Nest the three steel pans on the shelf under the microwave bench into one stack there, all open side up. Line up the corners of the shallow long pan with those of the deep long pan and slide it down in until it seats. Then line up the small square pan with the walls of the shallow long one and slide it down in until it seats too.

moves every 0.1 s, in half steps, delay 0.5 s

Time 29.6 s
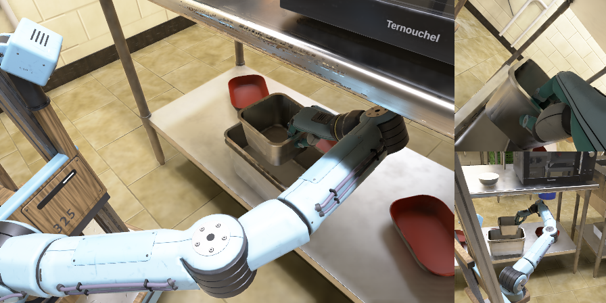C545 R533647409477590536429459557000t516541623i520554626m504551625r488550621l472549609e491622323

hold
hold
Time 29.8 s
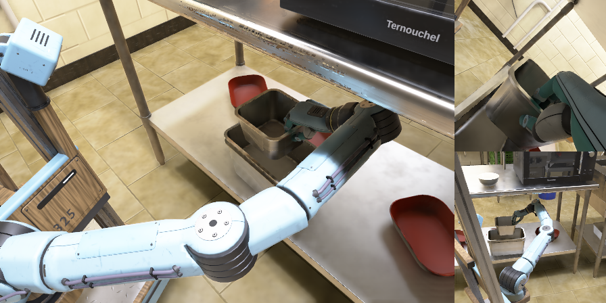C545 R533648414477590536427460555000t516541623i520554626m504551625r488550621l472549609e491622328

Rt499530484i498474486l502499500
hold
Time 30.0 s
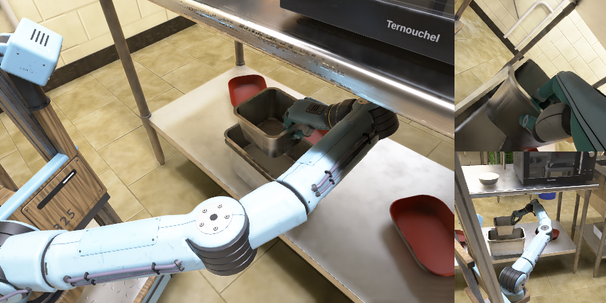C545 R533648415477590536426460555000t516541623i520554626m504551625r488550621l472549609e491622329

R499496496
hold
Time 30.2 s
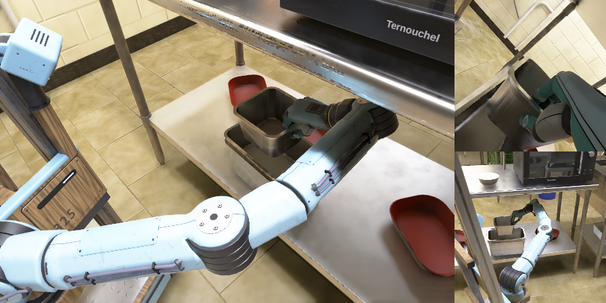C545 R533648415477590536426460555000t516541623i520554626m504551625r488550621l472549609e491622329

Ri497475487
hold
hold
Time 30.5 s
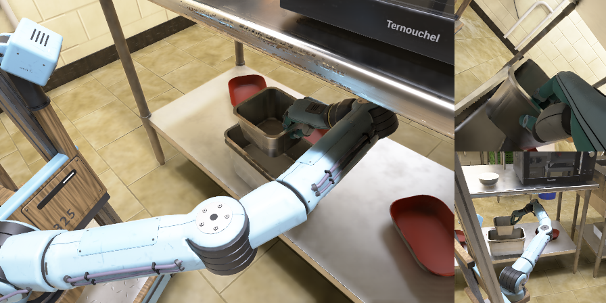C545 R533648415477590536426460555000t516541623i521553626m504551625r488550621l473550609e491622329

R498514498500504502500
R499534496499510504500
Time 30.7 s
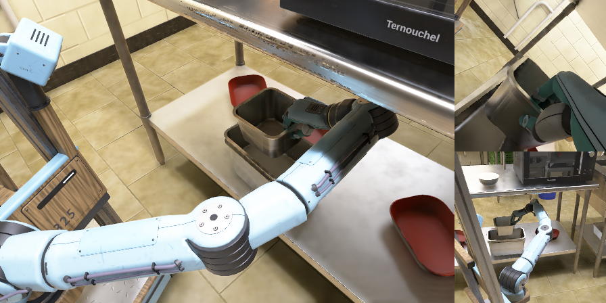C545 R533648415477590536427460555000t516541623i521553626m504551625r488550621l473550609e491622328

R499556496499510504500
R499566496500508502500
R498574498
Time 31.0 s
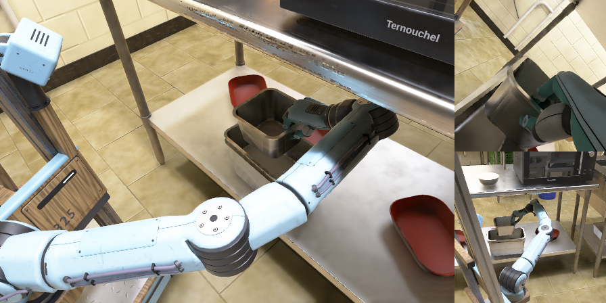C545 R533648415477590536427460555000t516541623i522553626m504551625r488550621l473550609e491622328

R498580500e506548489
R500578500e505554493
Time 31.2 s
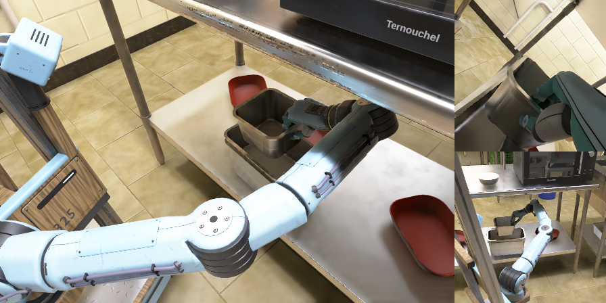C545 R532650414477590536428460556000t516541623i522553626m504551625r488550621l473550609e491623326

R500574500e503548494
R500562498e503538496
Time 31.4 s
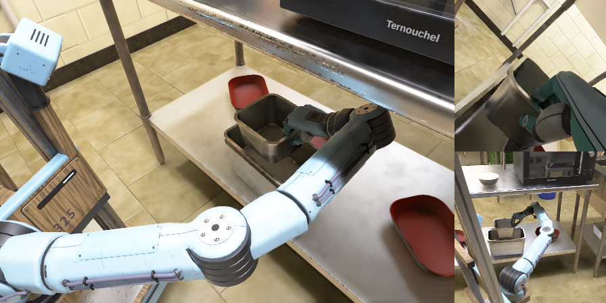C545 R532656414478590536430459558000t516541623i522553626m504551625r488550621l473550609e491625324

R498548500t498530485m500492496l501497499e502532498
R498538500e500524498
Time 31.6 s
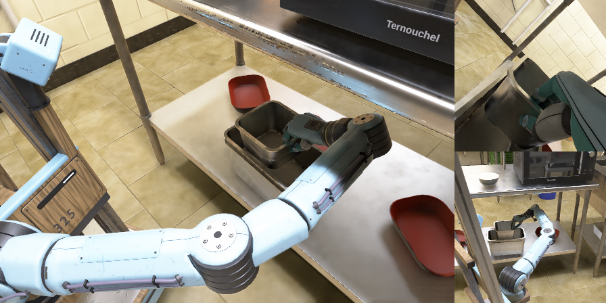C545 R532662414478591536430459559000t516541623i522553626m504551625r488550621l473550609e492629323

R498530500
R498522500
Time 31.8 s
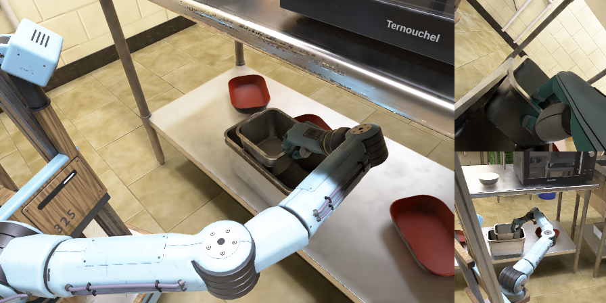C545 R533669414478590536430459559000t516541623i522553626m504551625r488550621l473550609e492633322

R500514500
R500506500
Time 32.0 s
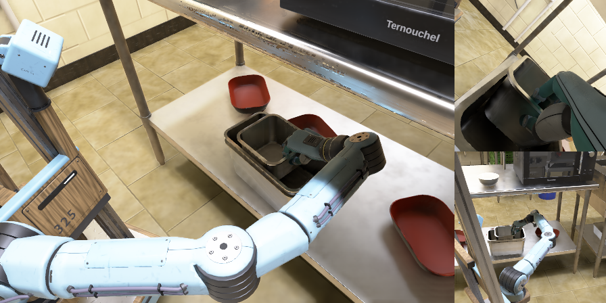C545 R533674414478591536430459559000t516541623i522553626m504551625r488550621l473550609e492636322

hold
hold
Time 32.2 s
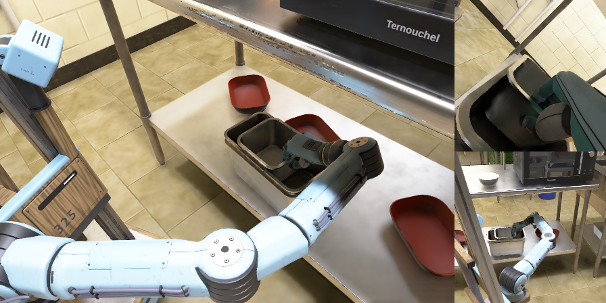C545 R532677414478590536430459559000t516541623i522553626m503551625r488550621l473549609e492637322

R498496500
hold
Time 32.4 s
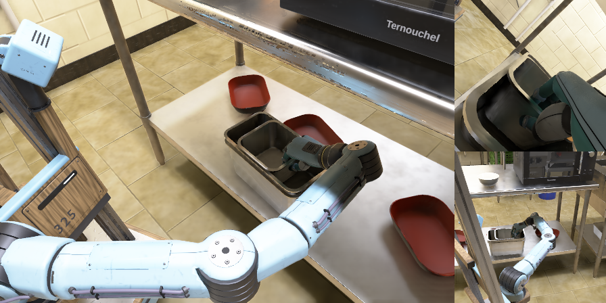C545 R532679414478590536430459559000t516541623i522553626m503551625r488550621l473549609e492638322

hold
hold
hold
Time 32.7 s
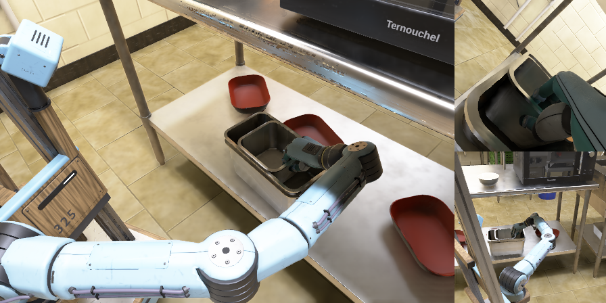C545 R532679414478591536430459559000t516541623i522553626m503551625r488550621l473549609e492638322

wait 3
R500498500500500500500t498522490i498482491m501495497r500499500l501498499
Rt499507498i499494498m500498499r500499500l500499500
Rt500499500i501500500m500501500r500501500l500501500
Ri501500500
R498498500t500499500i501500500m500501500r500502500l500502500
Ri500500499m500501500r500502500l500502500
Rt499497500i500503500m500503500r500504500l500504500
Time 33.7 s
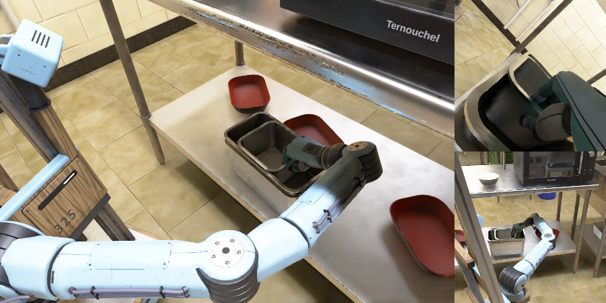C545 R532679414478591536430459559000t516541623i521554626m503551625r488550621l472549609e492638322

Rt499492500i500508499m500509500r500508500l500508500
Rt498486500i500512499m501512500r500511500l500512500
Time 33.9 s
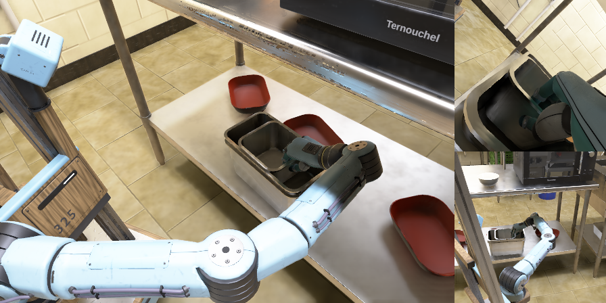C545 R533679414478591536430460559000t516539624i522555626m503552625r488550621l472550609e492638322

Rt499487500i499511499m501513500l500514500
Rt500488500i499510500m501512500r500513500l500515500
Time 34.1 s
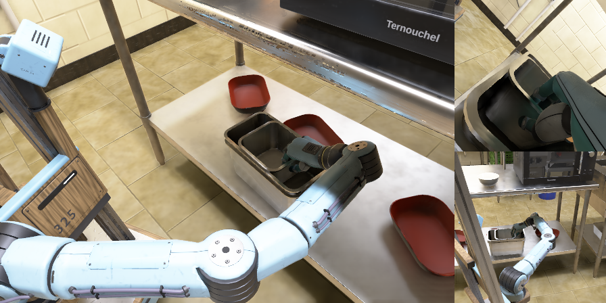C545 R532679414478591536430459559001t517539624i522556626m503553625r488552621l472551609e492638322

Rt500491500i499508500m500510500r500511500
Rt500495500m500506500r500510500l500509500
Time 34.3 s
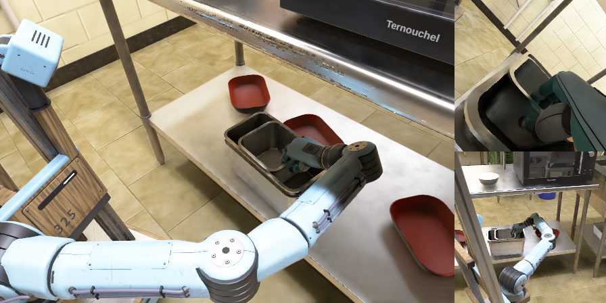C545 R532679414478591536430459559006t516536624i522558626m503556625r488555621l473554609e492638322

hold
R500492500
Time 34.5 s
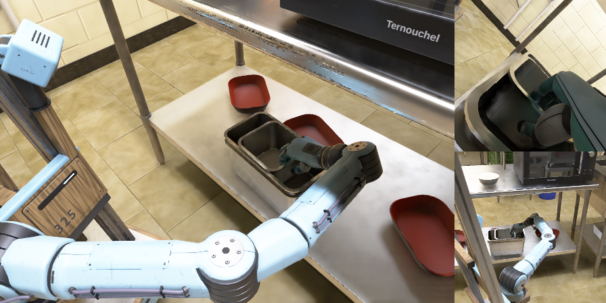C545 R532679414478590536430459559023t515527624i522566625m503564625r488562621l473563609e492638322

R500474498
R501448496
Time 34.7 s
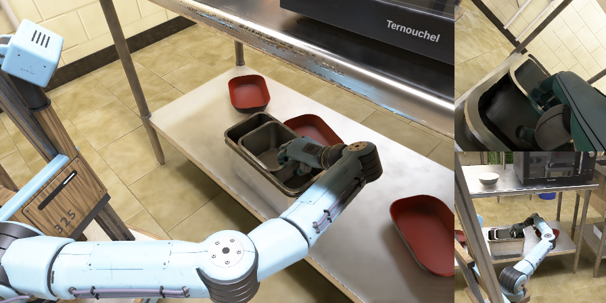C545 R532679414478590536430459559035t515521624i521572625m504571625r488569621l473571609e492638322

R499420494
R490402485
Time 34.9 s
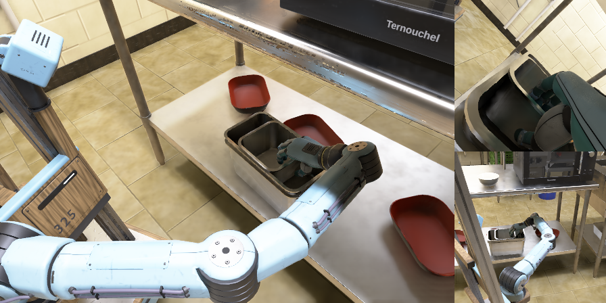C545 R532679414478590536430459559040t515519624i521574625m504574625r488574621l473575609e492638322

R462402465
R433412445
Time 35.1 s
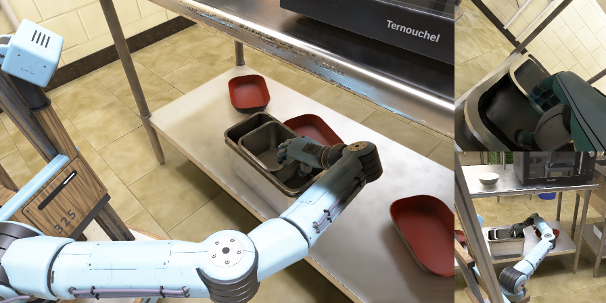C545 R532678414478590536430459559040t515519624i521574625m504574625r488574621l473576609e492638322

R411422428e467456369
R401428422e459456366
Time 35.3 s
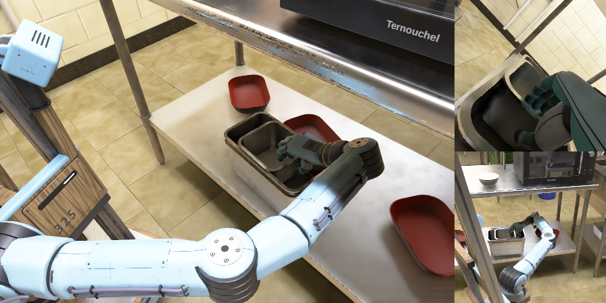C545 R533672414478591536430459559040t515519624i521574625m504574625r488574621l473576609e492634322

R401434422e454462375
R408438431
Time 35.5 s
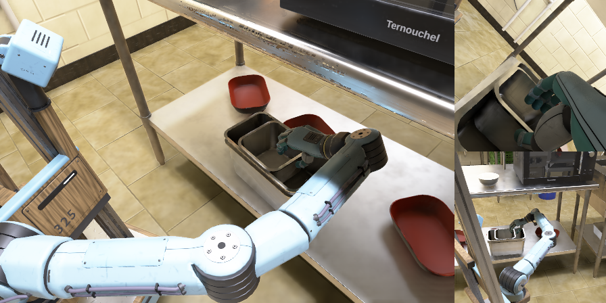C545 R531664412478591536430459559040t515519624i521574625m504574625r488574621l473576609e491630319

R425452442
R445462458
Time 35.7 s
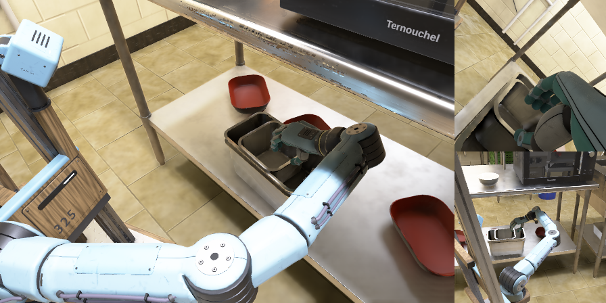C545 R525658406478591536430460559040t515519624i521574625m504574625r488574621l473576609e489625309

R467478475
hold
